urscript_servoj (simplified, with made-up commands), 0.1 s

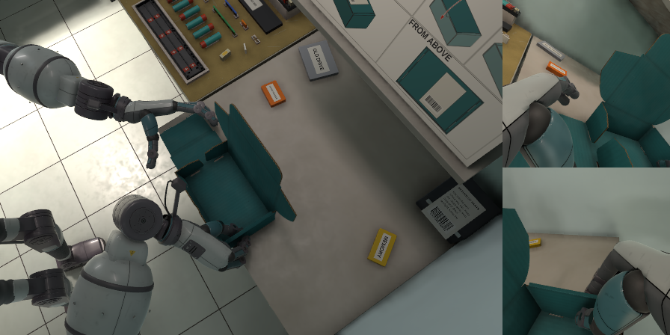R joints 53 39 -47 114 -3 -99 132, 726 -232 38, 57 14 -81, 24 -97 0, 3, tips 22 45 153, 25 68 154, 5 68 154. L joints 39 42 -43 114 6 -23 112, 670 32 46, 27 -89 -36, -96 -29 0, 119, tips 21 37 138, 30 -152 139, 6 -152 139. Torso joints 465. Base. Camera 753 -398 934, 6 33 -94, 94 -34 -6
right: servoj([0.9237, 0.6722, -0.8268, 1.9971, -0.0555, -1.7223, 2.2994])
right: rq_move(249)
right: set_thumb([0.022, 0.045, 0.153])
right: set_index([0.025, 0.068, 0.154])
right: set_middle([0.005, 0.068, 0.154])
left: servoj([0.6758, 0.7323, -0.7562, 1.9822, 0.1016, -0.4018, 1.9602])
left: rq_move(0)
left: set_thumb([0.021, 0.037, 0.138])
left: set_index([0.030, -0.152, 0.139])
left: set_middle([0.006, -0.152, 0.139])
set_torso([0.465])
set_base([0.000, 0.000, 0.0000])

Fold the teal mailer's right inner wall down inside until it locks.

right: servoj([0.9230, 0.6709, -0.8261, 1.9908, -0.0523, -1.7192, 2.3000])
right: rq_move(255)
right: set_thumb([0.027, 0.081, 0.137])
right: set_index([0.029, 0.046, 0.144])
right: set_middle([0.007, 0.057, 0.148])
left: servoj([0.7506, 0.7148, -0.8153, 1.9322, 0.1493, -0.3828, 1.9336])
left: set_thumb([0.021, 0.036, 0.138])
set_base([0.000, 0.000, 0.0002])
